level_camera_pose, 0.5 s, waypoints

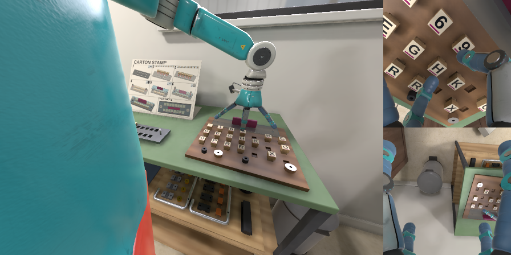R 377 -117 4, 0 100 0, -50 0 87, 126, tips 0 -73 123, 72 0 123, 0 72 123, -72 0 123. L 184 221 404, -1 100 0, 36 0 93, 34, tips 0 24 123, 96 0 108, 0 -24 123, -96 0 108. Base. Head 60 30. Camera 294, 0 50 87, 100 0 0
R594471251500600500450500587126t500500500i500500500m500500500r500500500 L546555351499600500536500593034t500500500i500500500m500500500r500500500 B500500500 E500500

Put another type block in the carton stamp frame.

L578557344500600500537500593034
